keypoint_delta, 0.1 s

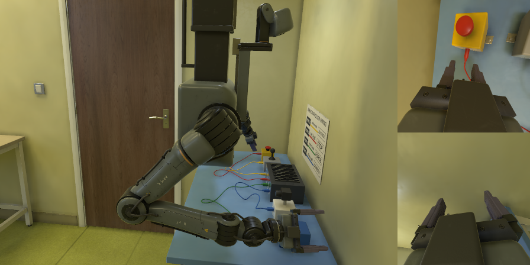R 381 519 804, 100 -4 2, 4 89 -46, 94. L 389 625 1936, 43 84 33, -11 42 -90, 40. Base. Camera 720, 1 27 96, 100 -2 0

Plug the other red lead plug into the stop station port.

R500500500500500500500500500 L476471505498510477503489522 B500500500
